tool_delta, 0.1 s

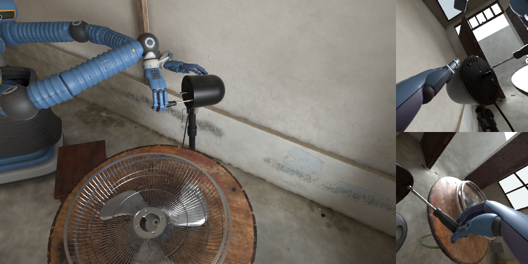R -128 752 851, -10 99 -9, 44 -4 -90, 20, tips 13 28 144, 25 63 143, 7 63 144, -10 53 137. L -19 809 1047, 49 68 -54, -74 65 15, 18, tips 62 -120 84, 33 -153 119, -17 -153 126, -23 -142 126. Camera 1616, 3 73 68, 100 -5 0

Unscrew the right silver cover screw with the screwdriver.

R503499501468499500485t504526497i496479492m499487494r500499500 L505515512491502497485t500499500i498524516m496513507r508512507
